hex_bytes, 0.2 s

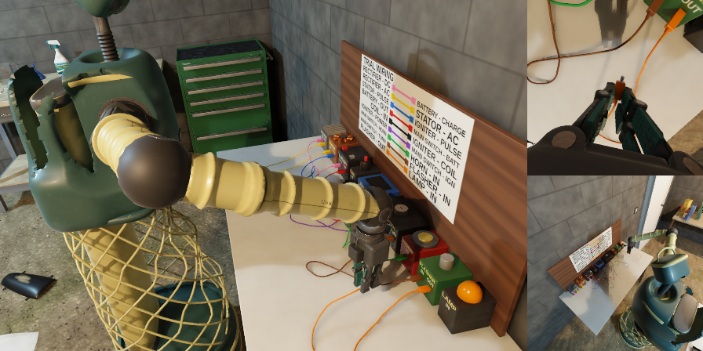R 193 747 703, -1 100 1, 45 1 -89, 13. Base. Camera 850, -4 51 86, 100 9 0

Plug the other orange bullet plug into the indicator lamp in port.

962A4E8AB7F77EE9B5FFE800800800
